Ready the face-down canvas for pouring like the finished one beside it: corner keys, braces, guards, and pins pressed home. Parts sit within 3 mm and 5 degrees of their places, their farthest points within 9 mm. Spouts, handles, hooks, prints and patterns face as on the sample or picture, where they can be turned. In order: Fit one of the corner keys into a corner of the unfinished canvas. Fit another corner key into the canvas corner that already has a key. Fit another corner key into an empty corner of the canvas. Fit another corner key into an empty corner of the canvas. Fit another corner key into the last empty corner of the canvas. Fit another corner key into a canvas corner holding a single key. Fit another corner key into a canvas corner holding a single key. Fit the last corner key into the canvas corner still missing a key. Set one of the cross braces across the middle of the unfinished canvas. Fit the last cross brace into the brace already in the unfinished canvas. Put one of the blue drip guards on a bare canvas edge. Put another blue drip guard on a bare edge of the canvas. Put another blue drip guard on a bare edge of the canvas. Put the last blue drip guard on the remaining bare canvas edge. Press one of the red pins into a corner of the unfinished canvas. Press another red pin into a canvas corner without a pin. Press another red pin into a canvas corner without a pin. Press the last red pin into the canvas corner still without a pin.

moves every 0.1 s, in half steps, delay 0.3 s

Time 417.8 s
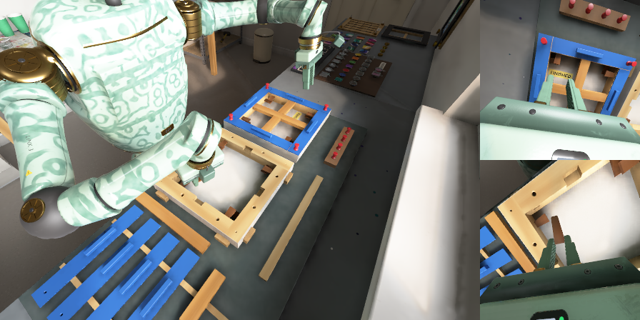C549 R469623337483596520576499565019e416588295 L560602426517598489443500418026e522562497

R495506503500494500500
hold
hold
hold
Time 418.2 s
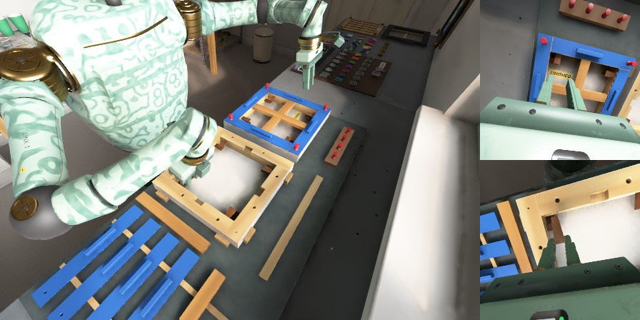C549 R464624338478596517558499581019e415585294 L560602426517598489443500418026e522562497

R500514500500498500500
R498528501
R495530503
R490522506
